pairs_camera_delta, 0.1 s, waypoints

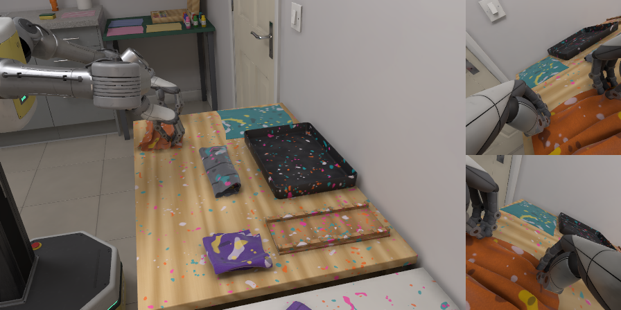R -209 -55 1349, 7 78 62, 99 -11 2, 0, tips 18 46 132, 25 61 134, 6 64 134, -12 61 131. L -221 -146 1471, 12 93 35, -99 14 -6, 0, tips 18 -48 132, 25 -59 135, 6 -59 135, -11 -56 131. Base. Camera 1427, -4 -87 -49

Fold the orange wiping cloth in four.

R: position x=-1 y=+0 z=-1 grip=-1 thumb thumb_x=+0 thumb_y=+4 thumb_z=-1 index index_x=-1 index_y=-4 index_z=-1 middle middle_x=+0 middle_y=-1 middle_z=+0 ring ring_x=+0 ring_y=+0 ring_z=+0 | L: rotation rx=+0.2 ry=-0.5 rz=+0.7 grip=+1 thumb thumb_x=-1 thumb_y=-3 thumb_z=-1 index index_x=-1 index_y=+2 index_z=-1 middle middle_x=+0 middle_y=+1 middle_z=-1 ring ring_x=+0 ring_y=+0 ring_z=+0 | base forward=+0 left=+1 turn_left=+0.0
